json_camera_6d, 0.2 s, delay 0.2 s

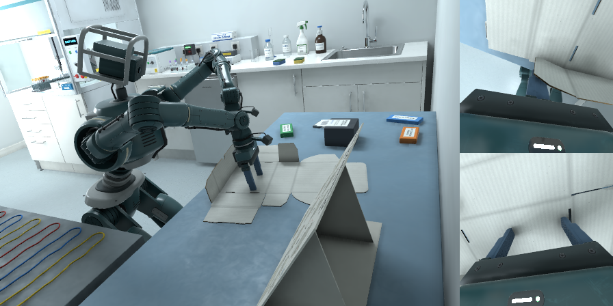R 86 86 1173, 31 90 32, -27 40 -88, 96. L 32 -22 1398, 15 92 37, -28 40 -87, 0. Base. Camera 546, -15 -92 -37
{"right": {"position": [0.086, 0.086, 1.173], "rotation": [0.913, -0.185, -0.364, -0.268, 0.401, -0.876], "gripper": 0.096}, "left": {"position": [0.032, -0.022, 1.398], "rotation": [0.949, -0.027, -0.315, -0.279, 0.399, -0.874], "gripper": 0.000}, "base": [0.000, 0.000, 0.000]}

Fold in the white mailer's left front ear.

{"right": {"position": [0.085, 0.103, 1.180], "rotation": [0.924, -0.171, -0.342, -0.253, 0.396, -0.883], "gripper": 0.096}, "left": {"position": [0.067, -0.026, 1.364], "rotation": [0.947, -0.027, -0.319, -0.282, 0.399, -0.872], "gripper": 0.000}, "base": [0.000, 0.000, 0.000]}
